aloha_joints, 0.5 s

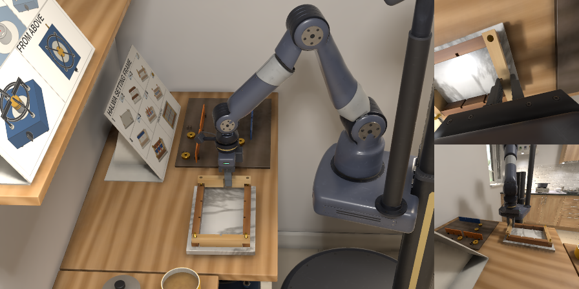R joints -28 34 99 1 47 11, 414 193 917, -1 1 -100, 28 -96 -2, 19. Torso joints 521. Base. Camera -83 1519 2138, 29 -74 -61, -94 -34 -4
[-0.488, 0.596, 1.736, 0.024, 0.812, 0.187, 0.17, 0.521, 0.000, 0.000, 0.000]

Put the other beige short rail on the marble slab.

[-0.461, 0.613, 1.751, 0.088, 0.774, 0.112, 0.00, 0.521, 0.000, 0.000, 0.000]
